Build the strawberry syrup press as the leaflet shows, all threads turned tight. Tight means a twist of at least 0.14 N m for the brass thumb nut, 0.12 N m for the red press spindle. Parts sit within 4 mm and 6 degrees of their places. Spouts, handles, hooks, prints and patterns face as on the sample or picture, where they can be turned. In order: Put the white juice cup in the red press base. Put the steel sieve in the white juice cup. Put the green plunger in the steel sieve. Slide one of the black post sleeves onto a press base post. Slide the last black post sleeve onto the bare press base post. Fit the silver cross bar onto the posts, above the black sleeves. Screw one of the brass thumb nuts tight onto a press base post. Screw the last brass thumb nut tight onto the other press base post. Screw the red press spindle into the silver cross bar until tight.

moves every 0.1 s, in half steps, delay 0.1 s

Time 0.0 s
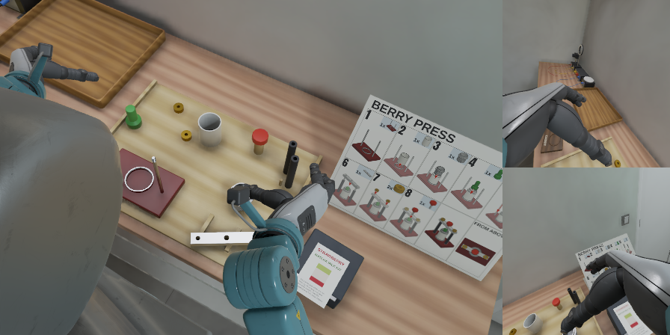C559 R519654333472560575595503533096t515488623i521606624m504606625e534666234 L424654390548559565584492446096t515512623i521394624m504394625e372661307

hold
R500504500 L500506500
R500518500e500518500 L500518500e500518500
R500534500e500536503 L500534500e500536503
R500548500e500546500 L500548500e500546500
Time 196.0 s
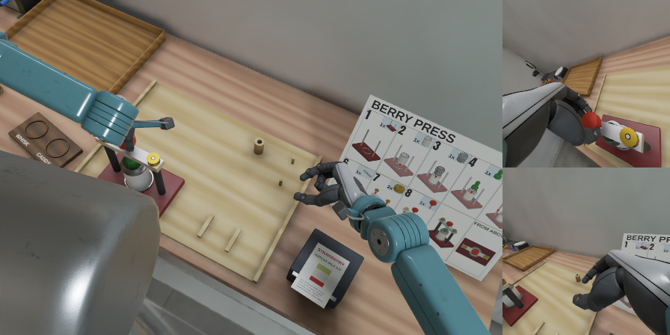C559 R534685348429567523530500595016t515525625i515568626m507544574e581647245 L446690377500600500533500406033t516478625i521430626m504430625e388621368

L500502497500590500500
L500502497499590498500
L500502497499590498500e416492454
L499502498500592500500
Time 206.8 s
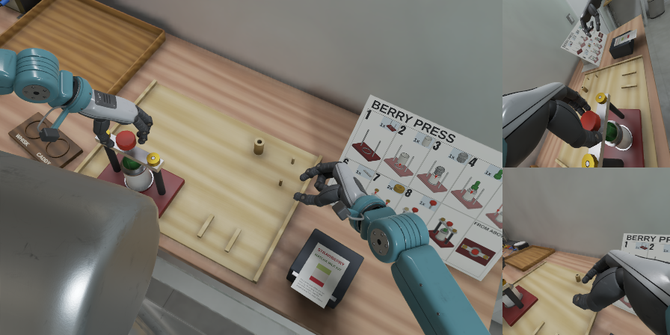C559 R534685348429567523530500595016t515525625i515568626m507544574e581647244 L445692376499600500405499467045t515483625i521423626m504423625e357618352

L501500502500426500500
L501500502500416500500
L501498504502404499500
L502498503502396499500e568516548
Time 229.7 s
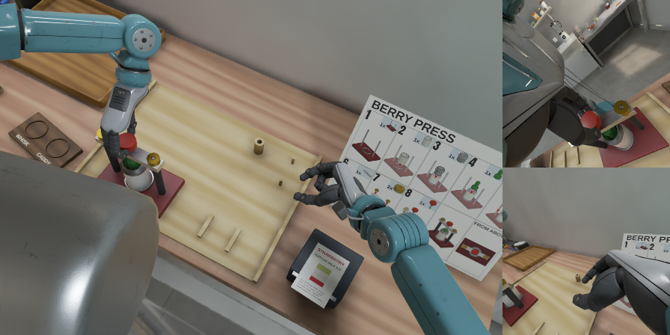C559 R534685348429567523530500595016t515525625i515568626m507544574e581647244 L445693376501600500532500595033t516478625i521430626m504430625e397623370

L503500498501484502500m500499500
L503500498500452503500t500502500i500498500m500498500
L502500499498420501500t500502500i500498500m500497500e446502489
L497502500500400500500t500505500i500494500m500495500
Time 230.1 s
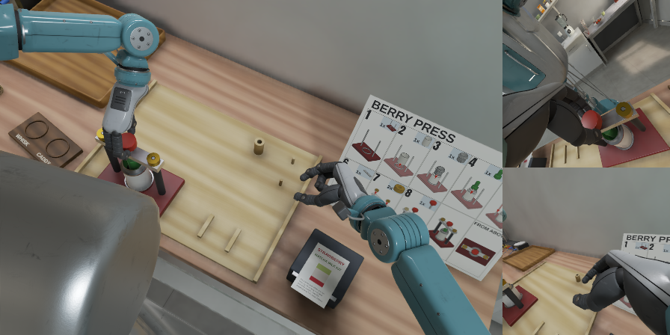C559 R534685348429567523530500595016t515525625i515568626m507544574e581647244 L445693376500600500511500599038t516481625i521428626m504428625e392623369

L497502500500390500500i500495500
L499500498500388500500t499502500e406494467
L500498500500386500500i500500499
L500498500500388500500
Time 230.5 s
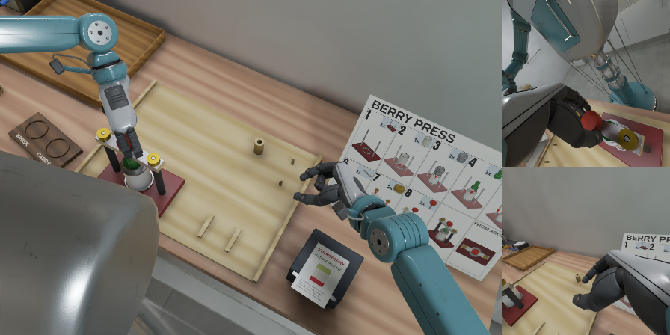C559 R534685348429566523530500595016t515525625i515568626m507544574e581647244 L445693376499600500437500578046t516484625i521422626m504424625e373622363

L499500498500396500500e425486457
L499500498502404499500
L502500499502414499500
L502500499499422498500
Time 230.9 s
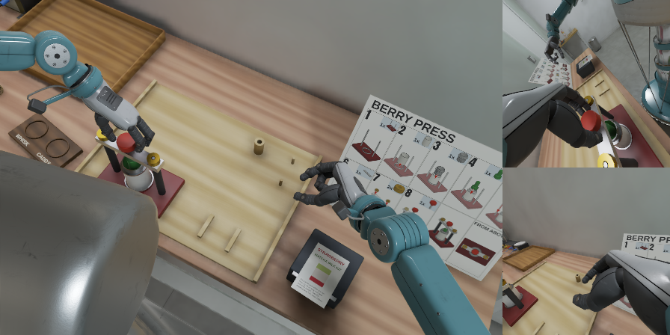C559 R534685348429567523530500595016t515525625i515568626m507544574e581647244 L445693376499600500403499523046t515484625i521423625m504424625e362620356

L502498499499428498500t500499500
L502500499499432498500
L502500499500430500500
L500500500500428500500
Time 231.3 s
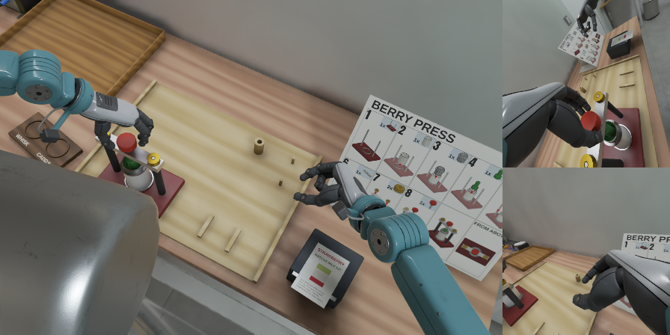C559 R534685348429567523530500595016t515525625i515568626m507544574e581647245 L445693376500600500404499471045t516484625i521423625m504424625e357620352

L501498504502424499500
L501498504502412499500
L502498503500400500500
L502498503500392500500e578522551
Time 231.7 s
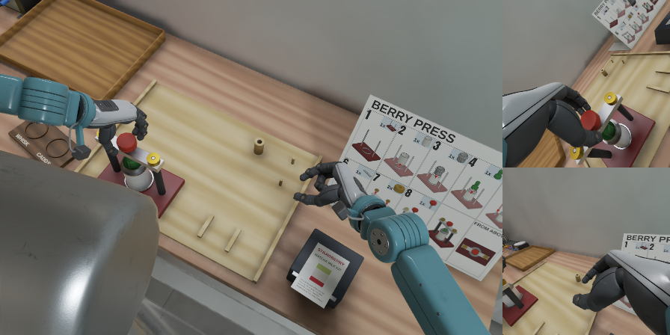C559 R534685348429567523530500595016t515525625i515568626m507544574e581647244 L445693376500600499435499424045t516483625i521423625m504423625e359623354

L501500502501388502500
L500500503501386502500
L500500500501388502500t500497500i500501501m500503500e605528540
L500500500501402502500t500494500i500504501m500505500
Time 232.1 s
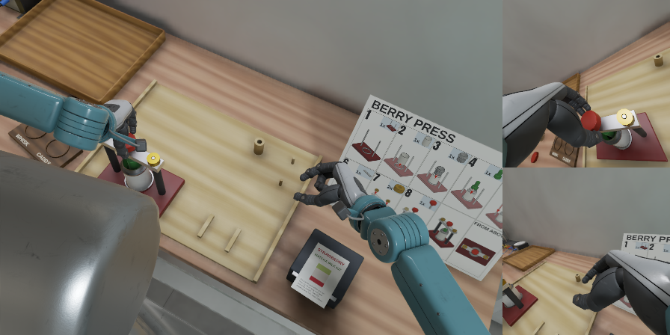C559 R534685348429567523530500595016t515525625i515568626m507544574e581647245 L445693376501600499508499400045t516483625i521423625m504423625e376629364

L500500500500424503500m500505500e570504519
L500502500498460501500t499494500i500506500m500505500
L500500500500494503500t499494500i500507500m500501500
L499500498498524501500t500498499i500503499
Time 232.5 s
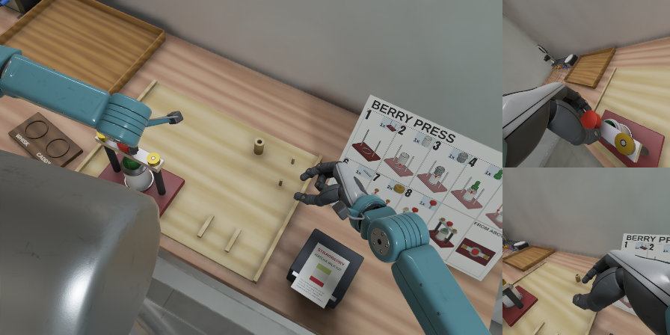C559 R534685348429567523530500595016t515525625i515568626m507544574e581647244 L445693376500600500558500419036t515478625i521427626m504428626e390631368

L499500498500544500500t501494498i499504499m500502499
L499502498500562500500t501490497i499507498m500505498e450476491
L500500500500576500500t501487497i499509498
L502500499500584500500
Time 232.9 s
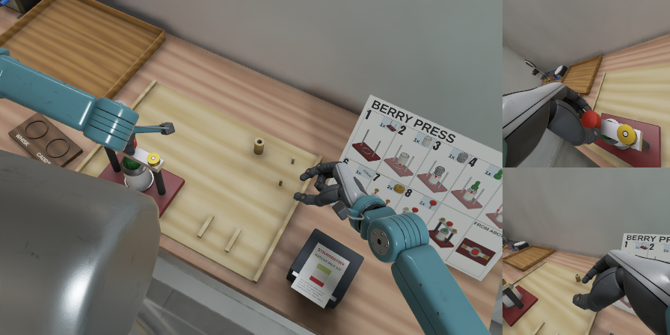C559 R534685348429566523530500595016t515525625i515568626m507544574e581647244 L445693376500600500527500404034t516477624i521428626m504429625e381627366

L500500500500586500500
L500500500499584498500
L500500500499584498500
L500500500500586500500
